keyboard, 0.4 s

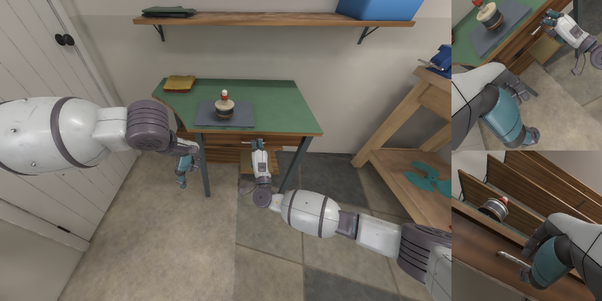R 140 566 572, -1 23 97, 0 -97 23, 21, tips 21 39 153, 30 81 154, 6 80 154. L -125 453 321, -7 97 -24, -25 -25 -94, 60, tips 22 -18 153, 30 -98 155, 6 -98 154. Base. Head 2 46. Camera 1237, 0 72 70, 100 0 0

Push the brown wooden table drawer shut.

R> d4 r1 s36 z12 thumb 0 -5 0 index 0 6 0 middle 0 6 0
